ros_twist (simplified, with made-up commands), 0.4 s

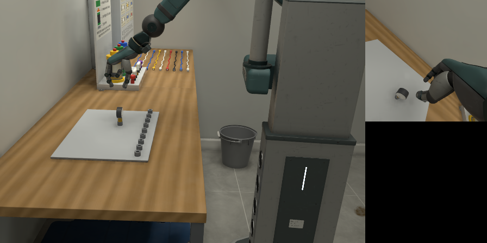R 18 638 157, 0 4 -100, -4 100 4, 18, tips 15 24 124, 15 70 125, 6 43 74. Base. Camera -1207 306 518, 93 8 -37, 9 -100 3

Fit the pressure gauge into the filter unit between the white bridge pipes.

twist: {linear: {x: -0.026, y: -0.009, z: -0.092}, angular: {x: 0.00, y: 0.00, z: 0.03}}
gripper: {position: 0.017}
thumb: {thumb_x: 0.000, thumb_y: 0.000, thumb_z: 0.000}
index: {index_x: 0.000, index_y: 0.000, index_z: 0.000}
middle: {middle_x: 0.000, middle_y: 0.000, middle_z: 0.000}
cmd_vel: {linear: {x: 0.000, y: 0.000}, angular: {z: 0.000}}
